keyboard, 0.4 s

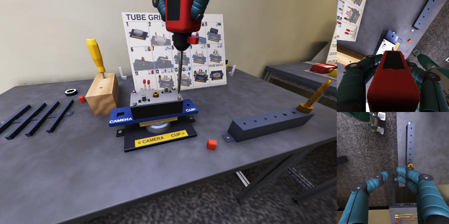R 330 -43 136, 1 100 -1, -24 1 97, 17, tips 0 -18 146, 12 16 146, -12 16 146. L 22 -19 221, 0 100 1, 64 1 -77, 36, tips 0 26 144, 12 -26 146, -12 -26 146. Base. Head 0 38. Camera 233, 0 61 79, 100 0 0

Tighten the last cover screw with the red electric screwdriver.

L> a66 r20 w15 e6 x15
